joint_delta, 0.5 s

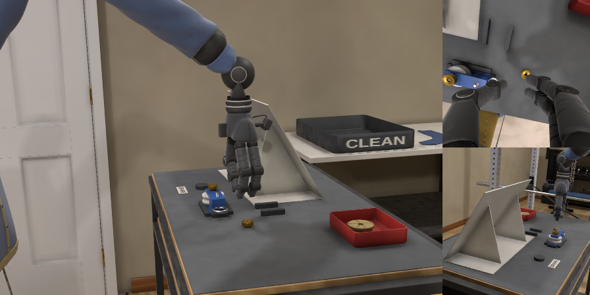R joints 145 5 -146 101 -33 46 -111, 768 -28 110, 0 0 -100, 37 -93 0, 34, tips 0 -29 177, 15 28 178, -15 28 178. Torso joints 460. Camera 721 -1333 464, 0 98 -20, 100 -1 -3

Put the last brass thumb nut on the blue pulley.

R475521501500474473148501t500501500i500501500m500500500
